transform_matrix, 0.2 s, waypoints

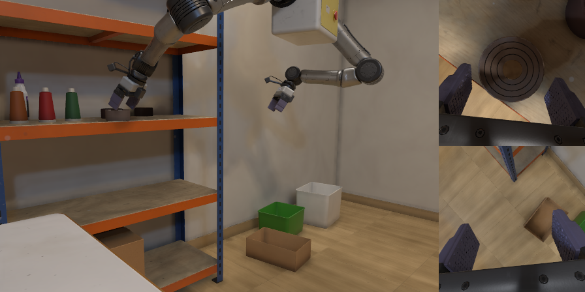R 181 -155 837, 39 33 -86, 64 -77 0, 94. L 532 461 857, 56 12 -82, 21 -98 0, 94. Base. Camera -404 1334 871, 51 -85 -14, -86 -51 0
right matrix: 0.657 0.644 0.391 0.181 0.551 -0.765 0.334 -0.155 0.514 -0.004 -0.858 0.837; gripper: 0.094
left matrix: 0.804 0.211 0.556 0.532 0.173 -0.978 0.120 0.461 0.569 -0.001 -0.823 0.857; gripper: 0.094
base: 0.000 0.000 0.000

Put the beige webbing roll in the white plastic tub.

right matrix: 0.657 0.644 0.391 0.181 0.550 -0.765 0.334 -0.155 0.515 -0.004 -0.857 0.838
left matrix: 0.804 0.216 0.554 0.542 0.178 -0.976 0.123 0.463 0.568 0.000 -0.823 0.838
